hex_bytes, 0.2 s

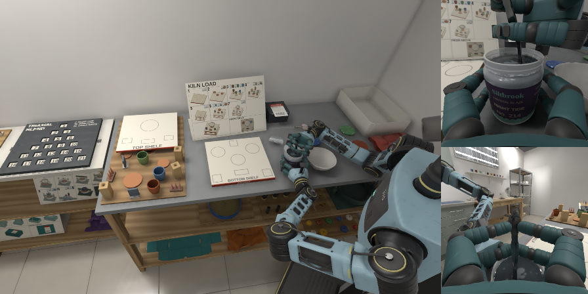R 344 771 745, -68 -9 -73, -73 0 68, 7, tips 19 -11 109, 19 12 109, -19 6 106, -19 -5 105. L 362 866 766, -4 9 100, 100 0 4, 77, tips 19 45 131, 19 -48 131, -19 -48 131, -19 45 131. Base. Camera 918, 1 72 70, 100 -2 0

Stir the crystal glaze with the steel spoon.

7FB874846800800800FFF80080080080080080080080080080080080080080080080080080071D800800800800800800800800800800800800800800800
